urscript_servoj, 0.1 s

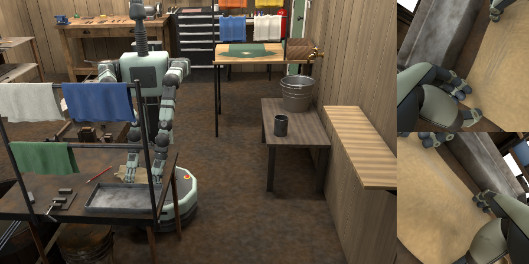R joints 97 -12 32 76 40 16 11, 551 -16 719, -3 -1 -100, 99 -12 -3, 81, tips 12 -31 89, 18 110 89, 4 111 91, -10 111 88. L joints 99 -6 4 60 -4 -17 -16, 613 109 736, -22 10 -97, -89 39 24, 24, tips 12 -20 104, 18 -56 105, 3 -57 105, -11 -58 102. Torso joints 691. Base. Camera 1969 364 1724, -88 -3 -47, -1 100 -4
servoj([1.6955, -0.2146, 0.5641, 1.3279, 0.6957, 0.2773, 0.1974]) # right
rq_move(0) # right
set_thumb([0.012, -0.031, 0.089]) # right
set_index([0.018, 0.110, 0.089]) # right
set_middle([0.004, 0.111, 0.091]) # right
set_ring([-0.010, 0.111, 0.088]) # right
servoj([1.7294, -0.1077, 0.0630, 1.0460, -0.0758, -0.2951, -0.2754]) # left
rq_move(180) # left
set_thumb([0.012, -0.020, 0.104]) # left
set_index([0.018, -0.056, 0.105]) # left
set_middle([0.003, -0.057, 0.105]) # left
set_ring([-0.011, -0.058, 0.102]) # left
set_torso([0.691])
set_base([0.000, 0.000, 0.0000])

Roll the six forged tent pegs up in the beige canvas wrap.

servoj([1.6800, -0.2121, 0.5548, 1.2834, 0.6769, 0.2415, 0.1683]) # right
set_index([0.018, 0.109, 0.090]) # right
set_middle([0.004, 0.109, 0.092]) # right
servoj([1.7159, -0.1046, 0.0600, 1.0381, -0.0772, -0.2810, -0.2802]) # left
rq_move(178) # left
set_thumb([0.012, -0.021, 0.104]) # left
set_index([0.017, -0.059, 0.105]) # left
set_middle([0.003, -0.058, 0.105]) # left
set_ring([-0.011, -0.057, 0.102]) # left
set_base([0.000, 0.000, 0.0001])
